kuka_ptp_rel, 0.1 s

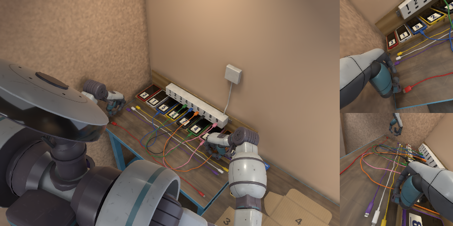R joints 29 31 -18 94 67 -77 -47, 620 -206 31, -5 8 -100, 41 91 5, 0, tips 27 47 134, 28 67 137, 9 55 86. L joints 23 23 1 101 24 -82 -6, 654 364 57, -9 6 -99, -98 14 10, 4, tips 24 -41 133, 27 -76 135, 9 -54 93. Torso joints 554. Base. Camera -198 -361 1177, 62 29 -72, 41 -91 -1

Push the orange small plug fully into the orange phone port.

R: SET_thumb({thumb_x -0.9, thumb_y 1.4, thumb_z -0.8})
R: SET_index({index_x 0.0, index_y -0.9, index_z -0.4})
